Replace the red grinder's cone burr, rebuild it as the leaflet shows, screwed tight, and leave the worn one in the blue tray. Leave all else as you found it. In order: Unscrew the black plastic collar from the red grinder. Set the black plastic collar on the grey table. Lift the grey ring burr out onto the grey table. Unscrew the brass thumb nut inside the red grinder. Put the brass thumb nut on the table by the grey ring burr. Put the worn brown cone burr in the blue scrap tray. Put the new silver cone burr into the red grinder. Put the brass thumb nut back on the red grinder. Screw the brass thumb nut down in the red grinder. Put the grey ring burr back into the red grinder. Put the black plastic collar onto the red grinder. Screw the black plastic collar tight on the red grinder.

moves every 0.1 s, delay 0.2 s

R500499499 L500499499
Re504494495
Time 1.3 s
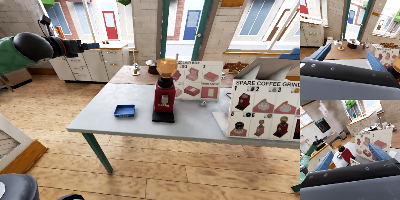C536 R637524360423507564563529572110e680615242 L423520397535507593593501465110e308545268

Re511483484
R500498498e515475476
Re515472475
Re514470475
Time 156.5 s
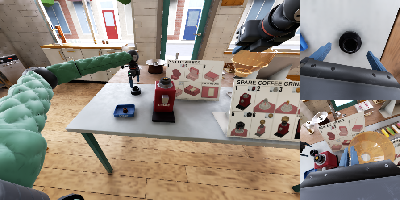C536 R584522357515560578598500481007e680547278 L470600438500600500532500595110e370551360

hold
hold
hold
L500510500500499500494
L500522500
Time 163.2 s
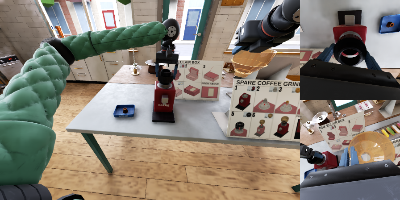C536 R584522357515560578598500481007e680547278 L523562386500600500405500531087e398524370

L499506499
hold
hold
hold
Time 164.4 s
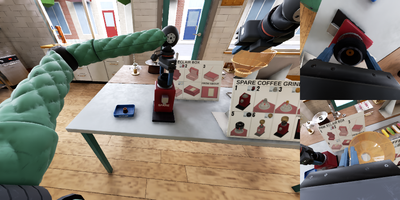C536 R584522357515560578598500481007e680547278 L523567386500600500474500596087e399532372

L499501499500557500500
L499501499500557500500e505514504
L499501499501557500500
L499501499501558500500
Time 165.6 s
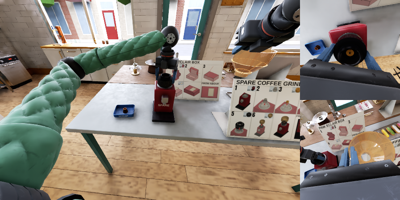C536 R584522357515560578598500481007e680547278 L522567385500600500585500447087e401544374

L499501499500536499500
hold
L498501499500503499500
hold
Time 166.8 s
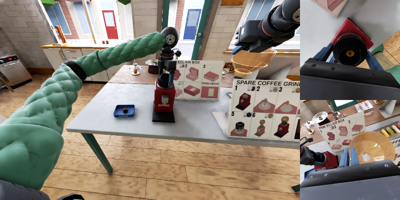C536 R584522357515560578598500481007e680547278 L522568385500600500540500408098e402547374

L499498500500446500500
L499499499500444500500e501496500
L499498499500444500500
L499498499500445500500
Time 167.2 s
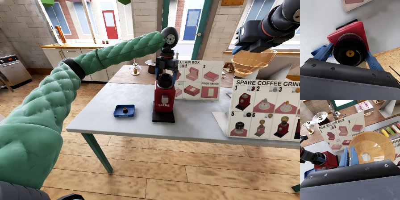C536 R584522357515560578598500481007e680547278 L522568385500600500584500446098e401545374

L499498499500443500500e499493499
L499499499500444500500
L499498499500445500500
L499498499500445500500e502494500
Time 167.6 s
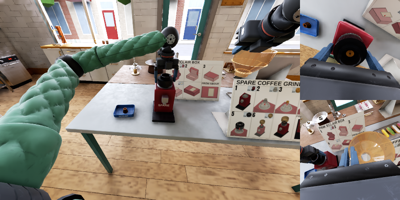C536 R584522357515560578598500481007e680547278 L522568385500600500597500523098e400541373

L499498499500443500500
L499498499500444500500e500492499
L499499499500444499500
L499498500500445500500
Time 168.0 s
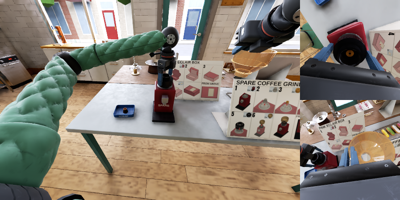C536 R584522357515560578598500481007e680547278 L522568385500600500552500586098e400538373

L498499499500444500500e501492499
L499498499500443500500
L499498499500443500500e500489498
L499498499500444500500
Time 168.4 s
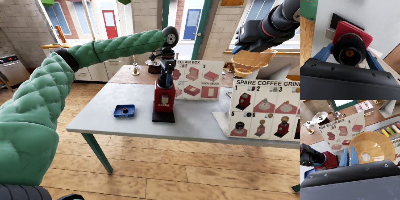C536 R584522357515560578598500481007e680547278 L522568385500600500476500597098e399534372

L499498499500443500500
L499498499500444499500e501493499
L499498500500444499500
L498498499500447500500
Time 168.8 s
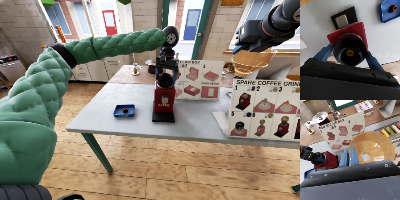C536 R584522357515560578598500481007e680547278 L523567385500600500414500551098e398529371

L499499499500465500500e503496500
hold
hold
hold
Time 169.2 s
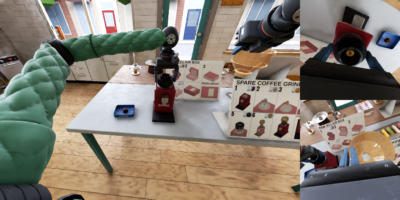C536 R584523357515560578598500481007e680547278 L523568386500600500400500493098e398525370

L498499499500500500460
L498499499500500500460
L499499499500500500460
L499498499500500500490
L499498499500504500490
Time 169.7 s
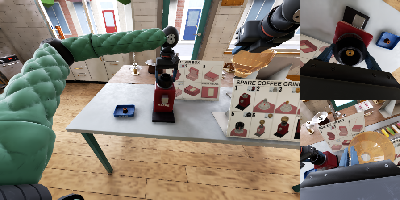C536 R584522357515560578598500481007e680547278 L522568386500600500400500493087e398524369

L499498499500522500490
L499499499500542500500e504511504
L499499499500554500500
L499499499500556500500
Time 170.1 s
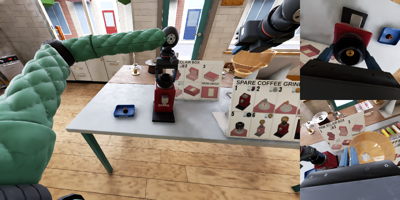C536 R584522357515560578598500481007e680547278 L522568386500600500401500513087e398525370

L499499499500556500500e504516505
L499499499500555500500
L499499499500556500500e504513504
L499499499500556500500
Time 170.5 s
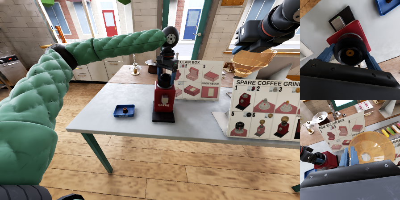C536 R584522357515560578598500481007e680547278 L523568385500600500439500580087e398530371

L499499499500557500500
L498499499500557500500e505514504
L498499500500556500500
L498499500500557500500e504511503
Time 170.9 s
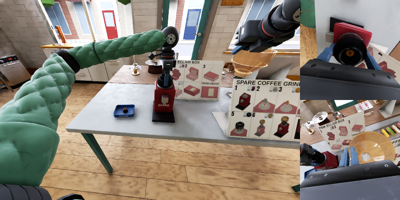C536 R584522357515560578598500481007e680547278 L523568385500600500514500599087e399535372

L499499500500556500500
L499499500500556500500
L499499500500556500500e504512503
L499499500500556500500
